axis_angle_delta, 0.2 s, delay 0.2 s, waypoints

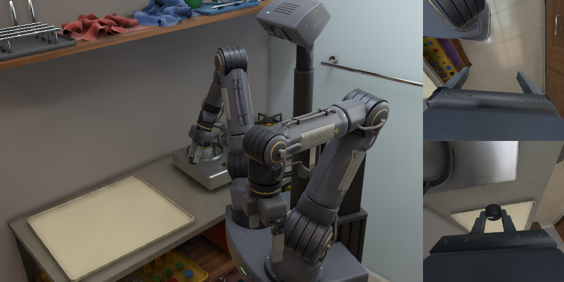R 167 -507 953, 43 10 -90, -24 97 0, 34. L 218 306 1169, 0 0 -100, 0 100 0, 110. Base. Camera 531 1015 1781, -25 -86 -44, -95 30 -5

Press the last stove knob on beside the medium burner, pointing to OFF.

right position: -5.3 -0.8 -0.1; rotation: 0.00 0.08 1.00 6.0; gripper: 2.4
left position: 0.0 0.0 0.0
base: 0.1 0.0 0.0
